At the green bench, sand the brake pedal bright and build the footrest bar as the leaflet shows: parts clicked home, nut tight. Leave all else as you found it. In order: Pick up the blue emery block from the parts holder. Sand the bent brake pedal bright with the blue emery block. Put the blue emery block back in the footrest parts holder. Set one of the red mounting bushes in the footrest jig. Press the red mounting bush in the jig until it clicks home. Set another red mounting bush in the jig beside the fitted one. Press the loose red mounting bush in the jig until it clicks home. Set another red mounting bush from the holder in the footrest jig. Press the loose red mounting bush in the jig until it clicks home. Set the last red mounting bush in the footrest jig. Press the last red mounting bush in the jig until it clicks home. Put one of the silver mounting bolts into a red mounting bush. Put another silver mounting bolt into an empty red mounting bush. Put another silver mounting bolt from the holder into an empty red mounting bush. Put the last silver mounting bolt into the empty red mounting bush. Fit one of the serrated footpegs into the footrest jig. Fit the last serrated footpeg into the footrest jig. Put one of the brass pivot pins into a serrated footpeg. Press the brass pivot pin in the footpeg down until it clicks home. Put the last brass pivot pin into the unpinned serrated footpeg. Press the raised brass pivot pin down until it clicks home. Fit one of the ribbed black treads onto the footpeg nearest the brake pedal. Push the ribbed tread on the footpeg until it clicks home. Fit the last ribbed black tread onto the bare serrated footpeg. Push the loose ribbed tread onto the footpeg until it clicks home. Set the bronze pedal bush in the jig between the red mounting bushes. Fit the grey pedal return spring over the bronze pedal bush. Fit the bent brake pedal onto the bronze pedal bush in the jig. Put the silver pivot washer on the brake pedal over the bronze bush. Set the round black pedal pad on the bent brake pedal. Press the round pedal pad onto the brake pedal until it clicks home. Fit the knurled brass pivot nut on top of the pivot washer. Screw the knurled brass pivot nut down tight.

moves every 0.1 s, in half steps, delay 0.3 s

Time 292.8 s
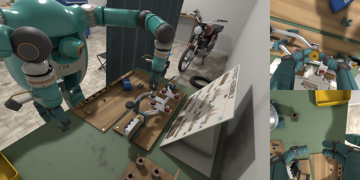C535 R447588327500600500420500560034t500474630i512525631m488525630e375522309 L529593397500600500557500582017t500518645i512483646m488483646e516537472

L498500499502618501500
L498500499502618501500e501498498
L498500499500618500500
L498500501501618498500
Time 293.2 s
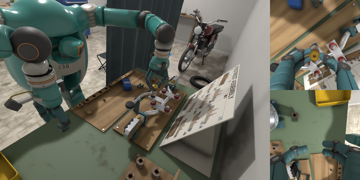C535 R447588327500600500420500560034t500474630i512525631m488525630e375522309 L529593397500600499598500518017t500518645i512484646m488484646e516537471

L498500501501618498500
L498500499500610500500e498498499
L500500500500568500500
L499500502500524500500
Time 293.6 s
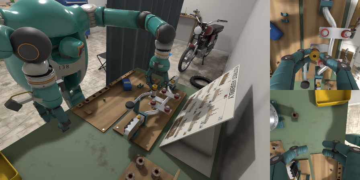C535 R447588327500600500420500560034t500474630i512525631m488525630e375523309 L529593397500600500576500435017t500518645i512484646m488484646e516537471

hold
hold
Lt500483493i500513495m500513495
L499498502500492500500t500494498i500505498m500505498
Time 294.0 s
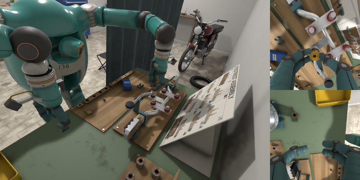C535 R447588327500600500420500560034t500474630i512525631m488525630e375522309 L529593396500600500533500406017t500518645i512484646m488484646e515537471

L499500502500454500500t500501500i500499500m500499500
L499500502500414500500t500502500i500498500m500498500
L501500502500394500500t500502500i500497500m500497500
L501500502500390500500t500502500i500497500m500497500e502494501
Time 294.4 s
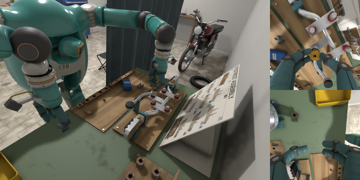C535 R447588327500600500420500560034t500474630i512525631m488525630e375522309 L529593397500600500546500411020t500520645i512483646m488483646e516537471

L499500502500390500500
L499500502500390500500i500498500m500497500
L500500500500390500500i500498500
L498500499499390502500e500494500
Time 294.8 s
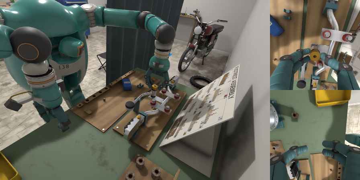C535 R447588327500600500420500560034t500474630i512525631m488525630e375522309 L529594397500600500593500463025t500523645i512480646m488480647e516537471

L498500501499392502500
L499500502500392500500
L498500499500390500500
L498500499500390500500e498496499
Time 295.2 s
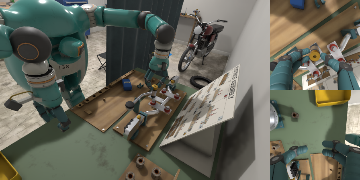C535 R447588327500600500420500560034t500474630i512525631m488525630e375523309 L529593397500600500585500552028t500523645i512478646m488478647e516536472

L498500499500390500500
L498500499500392500500
L498502499499390502500e500498500
L501500498498390501500
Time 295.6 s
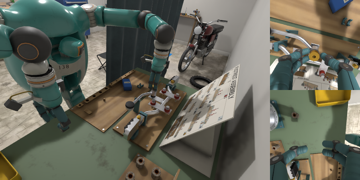C535 R447588327500600500420500560034t500474630i512525631m488525630e375522309 L528593397500600500519500598028t500523645i512478646m488478647e516536471

L501498498500392500500
L498500499500392500500
L499500498500390500500e500492500
L501500498500390500500
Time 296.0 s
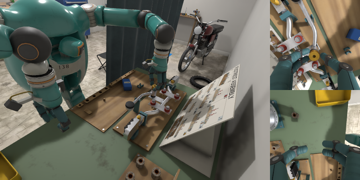C535 R447588327500600500420500560034t500474630i512525631m488525630e375522309 L528594397500600500441500581028t500523645i512478646m488478647e516536471

L502500499500390500500
L501500498500392500500
L501500498500392500500e498494499
L501500498498390499500
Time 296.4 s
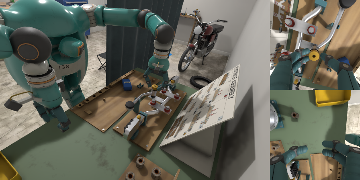C535 R447588327500600500420500560034t500474630i512525631m488525630e375523309 L528593397500600500401500511028t500523645i512478646m488478647e516535471

L502500501498390499500
L502502501499390502500
L502500501499392502500e500494500
L502500501500398500500
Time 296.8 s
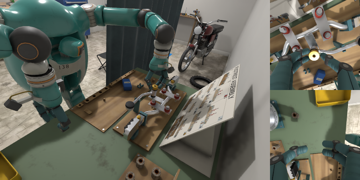C535 R447588327500600500420500560034t500474630i512525631m488525630e375522309 L528594396500600500425500434028t500523645i512478646m488478647e515535471

L502498501500436500500
L500498500500478500500
hold
hold
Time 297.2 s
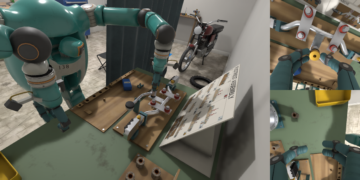C535 R447588327500600500420500560034t500474630i512525631m488525630e375523309 L529594397500600500480500402028t500523645i512478646m488478647e515534471

Lt500496500i500504500m500504500
L500498500t500495500i500505500m500505500
Lt500495500m500505500
L500502500500508500500t500501500i500505500m500505500
L500502500500546500500t500498499i500501500m500501500
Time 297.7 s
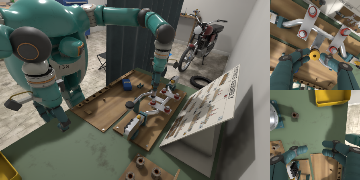C535 R447588327500600500420500560034t500474630i512525631m488525630e375522309 L529593397500600500484500401025t500521646i512480646m488479647e515534471

L498502499500586500500t500489496i500506498m500507498
L498502499500604500500t500480492i500512495m500512495e500500500
L498500499500610500500t500476489i500518492m500517492
L498500501500610500500t500478490m500517493
